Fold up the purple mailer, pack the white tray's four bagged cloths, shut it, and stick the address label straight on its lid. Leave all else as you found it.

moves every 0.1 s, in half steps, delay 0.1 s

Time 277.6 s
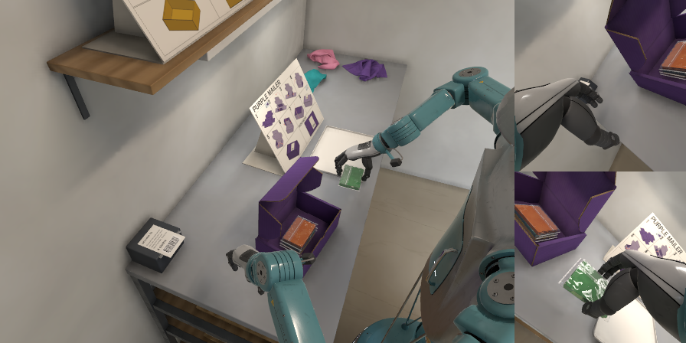C543 R574693453498600501407498538064t515508625i521587626m504587625e658632486 L492683361497600503563504423070t515495624i521411625m504411625e531646272

R460500402498502499500e386538479
R449500406498504499500e376536466
R441498410500506500500e376534453
R436500414500508500500e383530441
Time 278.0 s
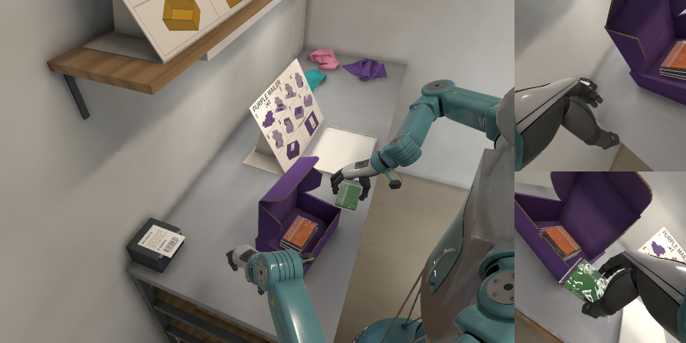C543 R564692430498600501408498540064t515508625i521587626m504587625e628642479 L492683361497600503563504423070t515495624i521411625m504411625e531646272

R431500420500510500500e392524433
R420500440500512500500e408516433
R407500463500516500500e421508435
R398502481499520502500e431502438
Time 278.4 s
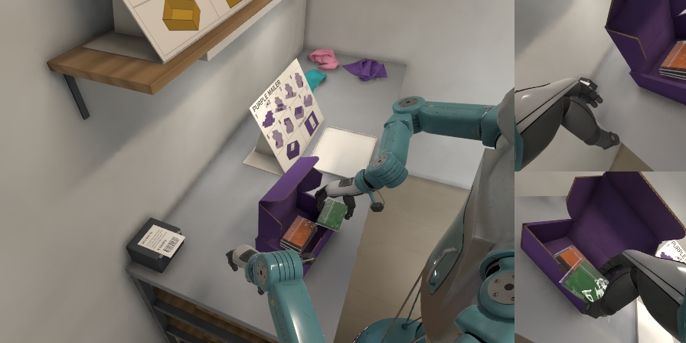C543 R551692416499600501411498546064t515508625i521587626m504587625e611646468 L492683360497600503563504423070t515495624i521411625m504411625e531646272

R402510489499520502500e442500441
R425538495500514500500
R454562500500508500500
R479564504
